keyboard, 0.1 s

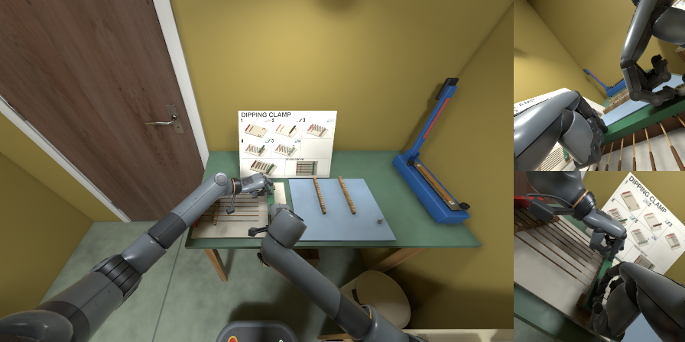R 64 607 306, 1 100 -1, 3 1 100, 6, tips 20 30 107, 25 63 108, 6 44 75, -13 40 67. L 50 597 445, 58 79 19, -75 61 -26, 0, tips 23 -44 81, 24 -49 124, 6 -44 75, -13 -40 67. Base. Head 0 46. Camera 649, 0 73 69, 100 0 0

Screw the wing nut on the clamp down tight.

R> a1 q4 x1 index 0 1 2
